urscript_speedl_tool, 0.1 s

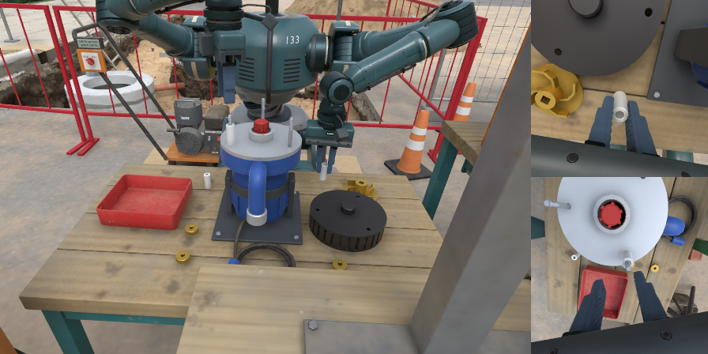R -72 219 655, -1 100 1, 36 1 -93, 35. L 162 439 749, -1 100 0, -99 -1 13, 16. Base. Camera 1260, 1 53 85, 100 -3 0

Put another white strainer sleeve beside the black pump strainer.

speedl(in_tool([0.005, 0.018, 0.005, 0.00, 0.00, 0.00]), a=5) # right
rq_move(174) # right
speedl(in_tool([-0.010, -0.006, 0.148, -0.01, -0.01, -0.84]), a=5) # left
rq_move(255) # left
set_base([0.000, 0.000, 0.00])
